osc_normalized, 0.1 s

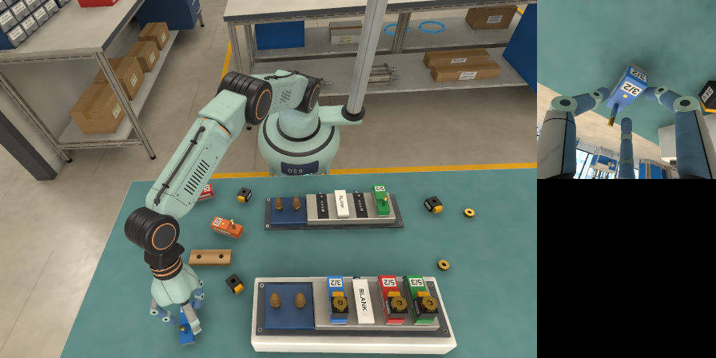R 645 -269 46, 32 6 -94, -18 98 0, 55, tips 0 -35 147, 31 18 147, -31 18 147. Base. Camera 857 -22 758, -65 -8 -76, -3 100 -8

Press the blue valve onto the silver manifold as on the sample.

[0.001, -0.002, -0.040, 0.000, 0.000, 0.000, 0.51, 0.000, 0.038, 0.000, -0.031, -0.019, 0.000, 0.031, -0.019, 0.000, 0.000, 0.000, 0.000]
